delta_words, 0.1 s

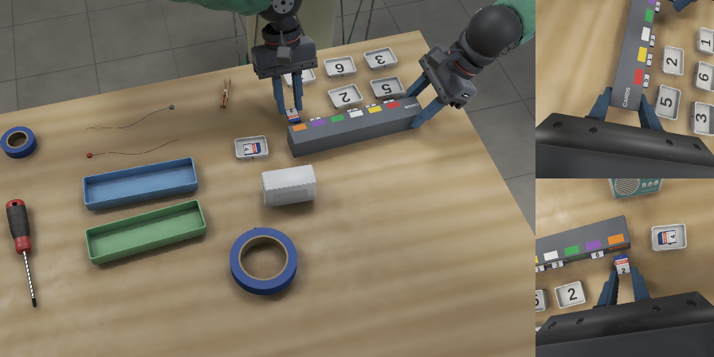R 32 920 767, 11 91 -41, -96 0 -27, 23. L 264 931 759, -55 82 -16, -28 0 96, 44. Camera 1779, -1 84 55, 100 1 0

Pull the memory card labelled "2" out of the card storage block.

R up 4 tipaway 0 close 23 L right 0 tipaway 0 close 10
